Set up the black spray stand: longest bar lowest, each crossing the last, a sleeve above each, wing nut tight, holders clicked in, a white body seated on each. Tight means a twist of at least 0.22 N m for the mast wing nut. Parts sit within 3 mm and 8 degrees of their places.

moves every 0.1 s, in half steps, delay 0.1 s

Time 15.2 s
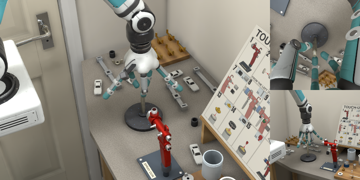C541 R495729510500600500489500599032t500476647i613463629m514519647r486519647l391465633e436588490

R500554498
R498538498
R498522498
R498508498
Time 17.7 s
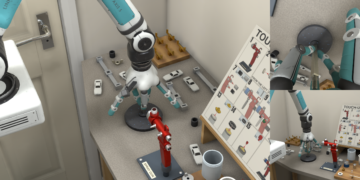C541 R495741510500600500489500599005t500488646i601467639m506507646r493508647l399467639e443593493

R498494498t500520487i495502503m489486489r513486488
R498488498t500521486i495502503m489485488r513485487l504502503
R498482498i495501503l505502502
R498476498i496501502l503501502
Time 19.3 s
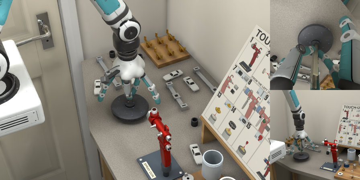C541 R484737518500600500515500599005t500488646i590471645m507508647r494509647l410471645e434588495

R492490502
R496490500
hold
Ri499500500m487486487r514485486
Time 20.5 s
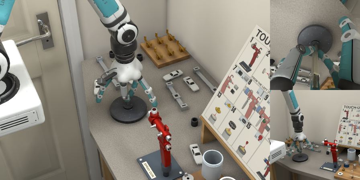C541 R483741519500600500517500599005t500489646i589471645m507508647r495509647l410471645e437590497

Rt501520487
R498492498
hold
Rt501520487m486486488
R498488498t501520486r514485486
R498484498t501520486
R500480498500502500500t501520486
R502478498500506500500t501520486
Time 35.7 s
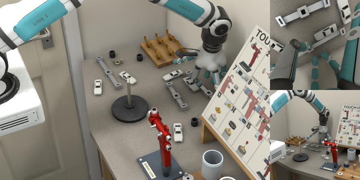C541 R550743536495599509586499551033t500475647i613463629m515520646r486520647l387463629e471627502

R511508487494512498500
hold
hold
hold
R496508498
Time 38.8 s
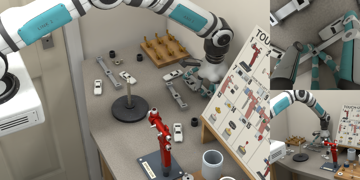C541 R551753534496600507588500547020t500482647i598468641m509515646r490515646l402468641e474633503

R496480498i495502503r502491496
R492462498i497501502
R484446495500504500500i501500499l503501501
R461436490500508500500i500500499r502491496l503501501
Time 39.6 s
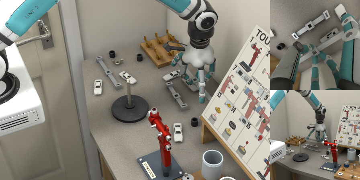C541 R534734531498600507593499538020t500482647i592470643m510515646r490515646l410471645e459608499

R409450479500516502500
R409452479500516502500
R409452479500516502500
R409452479500516502500
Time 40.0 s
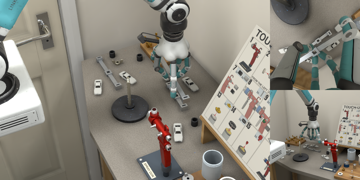C541 R514723526499600508597499526020t500482647i590471644m510515646r490515646l411471645e443593495

R409452479500514502500m499491496r501490496
R409454479500512502500
R411458479500512502500
R421474480500510502500
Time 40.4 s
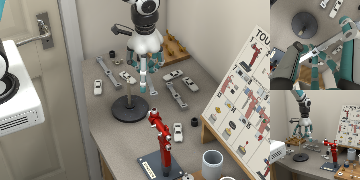C541 R494714522500600508599499516020t500481647i590471644m510515646r489514646l411471645e424583489

R437494483498506502500
R463508490
R488514497500502502500
R498510498
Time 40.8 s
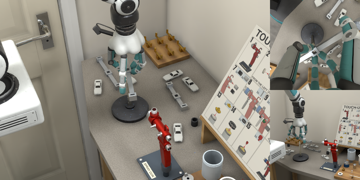C541 R485715520499600508599500513020t500481647i590471644m510515646r489514646l411471645e419581487

hold
hold
R500504496496498502500
R500512496494498504500
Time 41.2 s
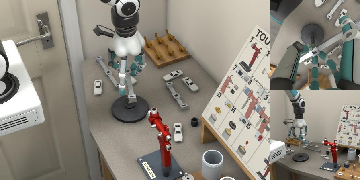C541 R485716520498600506599501513020t500481647i590471644m510515646r489514646l411471645e420581488

R500518496494498504500
R500520498t500513493m500491497
R500522498
R498524496
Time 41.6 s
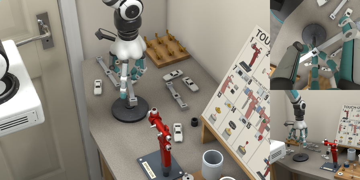C541 R485721520496600504599504514020t500481647i590471644m510514646r489514646l411471645e425583490

R498520496
R498514498
hold
hold
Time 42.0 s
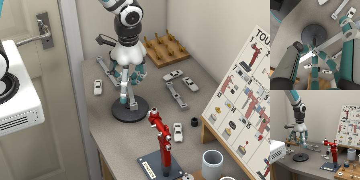C541 R485724520496600504599504514020t500481647i590471644m510514647r489514646l411471645e427584491

hold
R500506498
R500516498
R498530498
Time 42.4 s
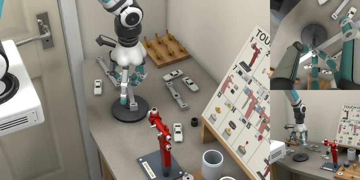C541 R485726520496600504599503514020t500481647i590471644m510514647r489514646l411471645e428585491

R498542498
R500548498
R500550498
R498548498
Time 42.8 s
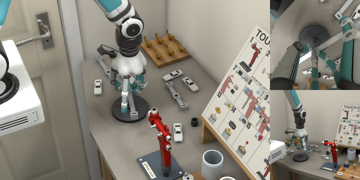C541 R485737520496600504599504514020t500481647i590471644m510514647r489514646l411471645e436589495

R498544498
R498534498
R498520498m501491496r500491496
R500508498
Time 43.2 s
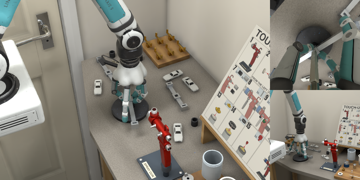C541 R485745520496600504599503514020t500481647i590471644m510514646r489514646l411471645e442593497

hold
hold
Rt500507496m500496498r500495498
Rt500501500m499500500r500499500
Rt500499500m500501500r500501500
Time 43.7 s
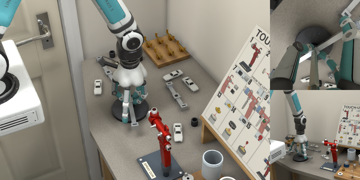C541 R485745520496600504599503514020t500481647i590471644m510514646r489514646l411471645e442593497

Rm501501500r499501500
Rt500500499
Rt500499499i502500499m502501500r499501500l498499499
Rt500495499i511496494m504504500r497504500l489496494
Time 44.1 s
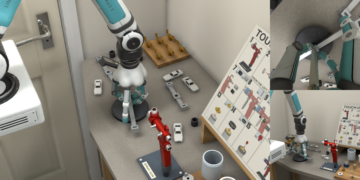C541 R485745520496600504599503514023t500480647i590471644m511516646r488515646l411471645e442593497

Rt500495500i513496492m504505500r497505500l487496492
Ri516495490l484495490
Rl487496490
Ri507497494l490497492
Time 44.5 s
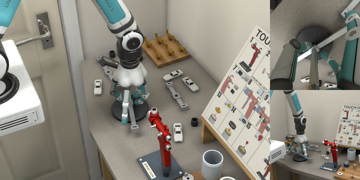C541 R485745520496600504599503514033t500475647i605466636m515520646r486520646l395466636e442593497

Ri506498495l494498495
hold
hold
R498494498
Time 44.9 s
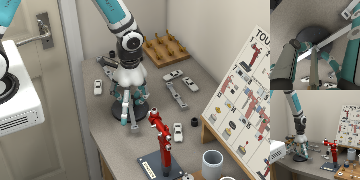C541 R485745520496600504599503514034t500474647i612464630m515521646r485520646l387463629e442593497

R498486498
R498468498
R498448496
R498428496
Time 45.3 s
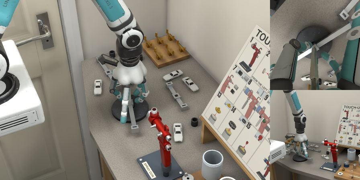C541 R485740520496600504599503514034t500474647i613464629m515521646r485520646l387463629e437590495

R500408498
R500394498
R500388498
R518418491
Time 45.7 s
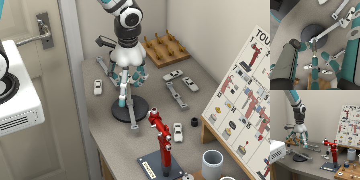C541 R485719520497600504599503514034t500474647i613464629m515521646r485520646l387463629e421582488

R547476481
R573526472498510502500
R586550465498528500500
R590558463498550500500
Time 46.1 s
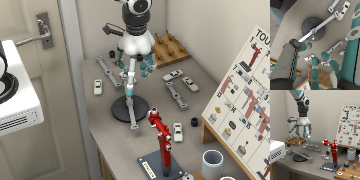C541 R496716516496600504600504508034t500474647i613464629m515521646r485520646l387463629e431585489

R586558463496572498500
R582556465494586498500
R578552466494592498500
R576552468496590496500
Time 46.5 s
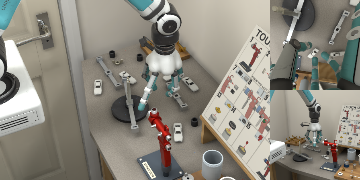C541 R515729508497600502589504454034t500474647i613464629m515521646r485520646l387463629e449596489

R574550470496584496500
R567544472498568496500
R555536477498550496500
R537528484498532496500
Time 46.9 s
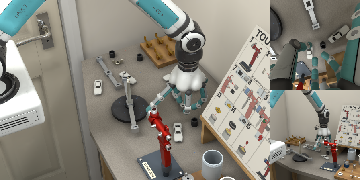C541 R531740502499600501550501413034t500474647i613464629m515521646r485520646l387463629e461607488

R522520491500516498500
R508512496
hold
R498498498500500498500
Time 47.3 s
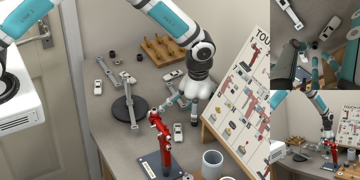C541 R535744500499600500540500408034t500474647i613464629m515521646r485520646l387463629e463610488

hold
hold
R500508498
R500518498
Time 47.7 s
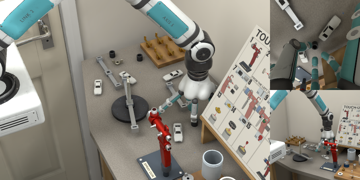C541 R536744500500600500540500408034t500474647i613464629m515521646r485520646l387463629e464610488

R498526498
R498530498
R498528498
R500518498
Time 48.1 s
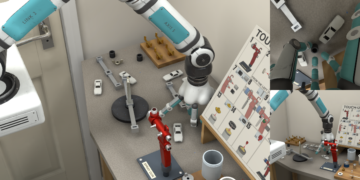C541 R535750500500600500540500408034t500474647i613464629m515521646r485520646l387463629e466614488

R498508498
hold
hold
hold
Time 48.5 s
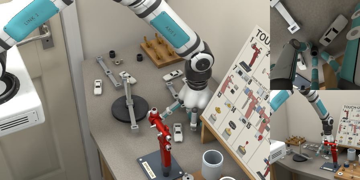C541 R535752500500600500540500408034t500474647i613464629m515521646r485520646l387463629e467614488

Rt500504499m498498500r502498500
Rt500506499m497497500r503497500
Rm497497500r502496500
Rt500504500m498496500r502496500
Rt500504500m498496500r502496500
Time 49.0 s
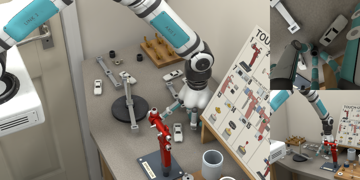C541 R536752500500600500540500408026t500480646i613464629m513518646r487517646l387463629e467614488

Rt500504500m498496500r503496500
Rt500504500m497496500r503496500
Rt500499500m497496500r501500500
Rt500502499m498498499r502498499
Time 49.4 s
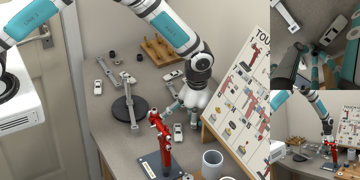C541 R536752500500600500540500408019t500483647i613464629m511514647r489514647l387463629e467614488

Rt500506497i497501502m497497497r503496497l504501503
Rt500509495i494502505m497496496r504495496l506502505
Rt500506497i494502505m498497497r503496497l506502505
R498494500i494502505l506502505
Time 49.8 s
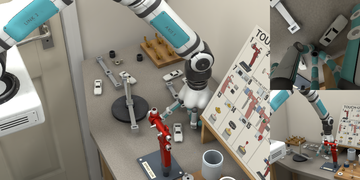C541 R536752500500600500540500408017t500484646i608465633m510514646r490514646l392465633e467614488

R498484500i494502505m497496498r503495498l506502505
R494468500i494502504l506502504
R484452503500498500500i494502504r503495497l506502504
R465438512500494500500i493502504l506502504
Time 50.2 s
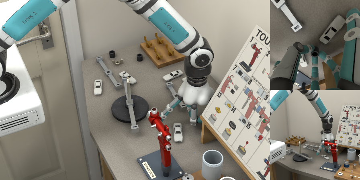C541 R534746500500600500540500409018t500484646i600468639m510514646r490514647l400467639e463610488

R441430523500492500500t500506497i493502504l507502504
R422428530500490500500i493502504r503495497l507502504
R408432533500486500500t500507496i493502504m497495497r503494497l506502503
R402434535500486502500m496494497l505502503
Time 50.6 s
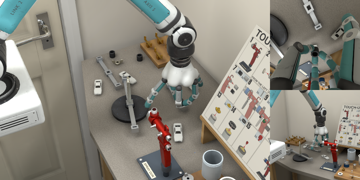C541 R518731507501600500548499412017t500484646i593470643m510514646r490514646l407470643e448595490

R402434537500486502500
R402436537500486502500
R404438535500486502500
R412448531500488502500
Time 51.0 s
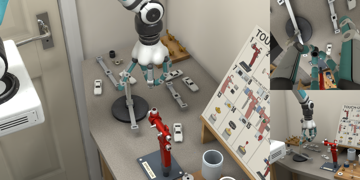C541 R497717515501600500557499418017t500484646i590471645m510514646r489514646l410471645e427584489

R423462528500492502500
R445484519500496502500
R470506508
R490514501
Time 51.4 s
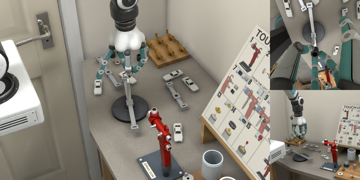C541 R485713520501600500560499420017t500484646i590471645m510513646r489514646l411471645e418581488

hold
hold
hold
R498506500498498498500
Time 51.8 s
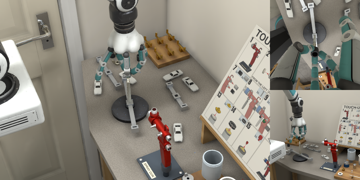C541 R485714520500600500560500420017t500484646i590471645m510513646r489514646l411471645e418581488

R498516500498498496500
R498524500498500496500
R498528498
R498530496
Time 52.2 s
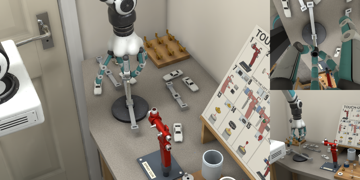C541 R485719520502600498560497420017t500484646i590471645m510513646r489514646l411471645e421582490

R500530496
R500534498
R500540498
R498554498
